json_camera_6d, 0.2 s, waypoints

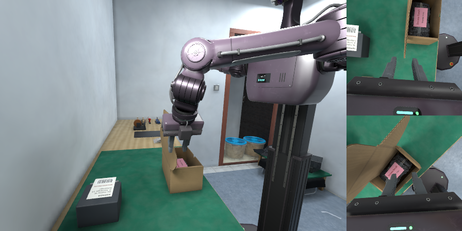R 43 29 794, -21 96 16, 52 -3 85, 35. L 14 103 500, -12 81 58, 97 -2 22, 35. Base. Camera 442, 3 -98 -18
{"right": {"position": [0.043, 0.029, 0.794], "rotation": [-0.827, -0.264, 0.497, 0.522, -0.028, 0.853], "gripper": 0.035}, "left": {"position": [0.014, 0.103, 0.500], "rotation": [-0.190, -0.591, 0.784, 0.974, -0.017, 0.224], "gripper": 0.035}, "base": [0.000, 0.000, 0.000]}

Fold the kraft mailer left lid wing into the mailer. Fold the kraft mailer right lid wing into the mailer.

{"right": {"position": [0.026, 0.022, 0.812], "rotation": [-0.736, -0.257, 0.627, 0.649, -0.002, 0.761], "gripper": 0.035}, "left": {"position": [0.014, 0.103, 0.499], "rotation": [-0.187, -0.593, 0.783, 0.975, -0.017, 0.220], "gripper": 0.035}, "base": [0.000, 0.000, 0.000]}
